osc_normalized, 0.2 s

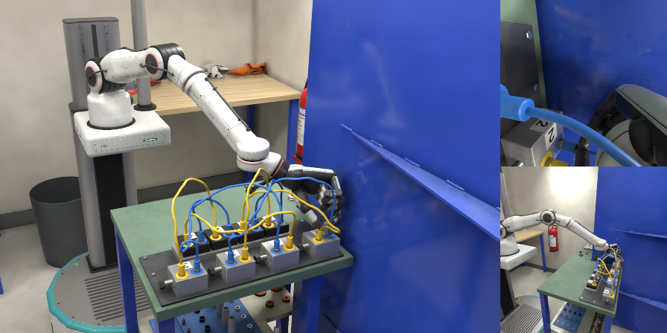R 882 417 95, 78 17 -61, -22 98 -1, 0, tips 25 52 155, 27 70 156, 9 64 89, -14 61 80, -31 59 72. Base. Camera 1834 -303 787, -82 40 -41, 43 90 2

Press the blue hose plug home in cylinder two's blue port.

[-0.003, 0.002, 0.068, 0.000, 0.000, 0.000, 1.00, -0.014, -0.092, 0.053, -0.019, 0.118, 0.060, 0.000, 0.000, 0.016, 0.001, -0.017, 0.024, 0.002, -0.006, 0.013, 0.000, 0.000, 0.000]
